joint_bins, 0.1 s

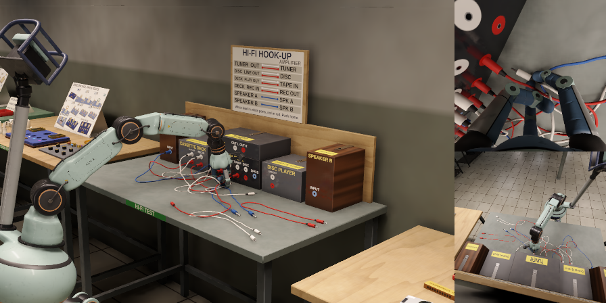R joints 21 35 52 12 65 152, 668 -203 16, 28 2 -96, -96 -9 -28, 19, tips 0 28 102, 12 6 146, -9 6 146. Torso joints 44. Base. Camera -935 -1950 745, 66 71 -24, 74 -68 0

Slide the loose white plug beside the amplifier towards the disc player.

128 128 128 128 128 128 0 128 128 128 131 129 130 125 129 130 128 128 128 128
